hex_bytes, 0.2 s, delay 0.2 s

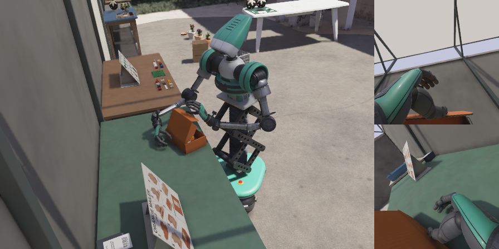R -216 1078 1549, 77 42 -48, -58 16 -80, 45, tips 15 17 124, 24 77 125, 6 77 125, -10 40 66, -22 39 60. L -69 884 1640, -97 -13 19, -10 98 17, 59, tips 15 -10 125, 21 -83 125, 4 -83 125, -12 -84 121, -27 -86 110. Base. Camera 1122, -4 53 85, 100 8 0

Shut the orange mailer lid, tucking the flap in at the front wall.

8008008008008008008048008008008008008008008008008008008008008008007A788282F80080080059F800800800800800800800800800800800800800800800800800800
